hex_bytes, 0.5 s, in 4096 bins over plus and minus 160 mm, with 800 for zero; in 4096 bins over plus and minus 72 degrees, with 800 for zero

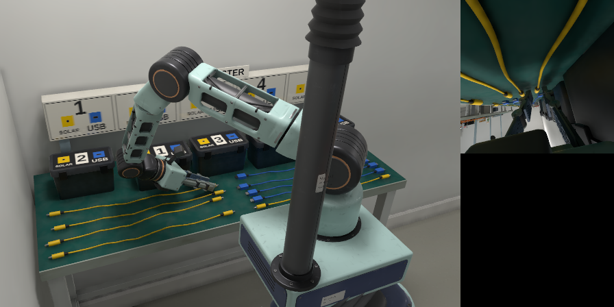R -48 770 1086, 70 54 46, -55 1 83, 26. Camera 795, 2 52 85, 100 -4 0

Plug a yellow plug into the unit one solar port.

80B8038657FD800802CFE
